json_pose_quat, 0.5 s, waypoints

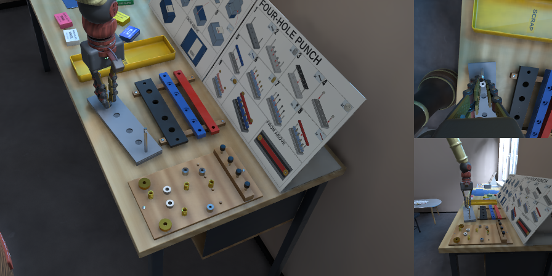R 532 408 41, 0 0 -100, 100 10 0, 13. Camera 264 -408 869, 39 52 -76, 85 -51 9
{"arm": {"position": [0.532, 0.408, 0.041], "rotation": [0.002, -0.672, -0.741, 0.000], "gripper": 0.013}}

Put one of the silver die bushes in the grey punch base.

{"arm": {"position": [0.532, 0.408, 0.034], "gripper": 0.007}}
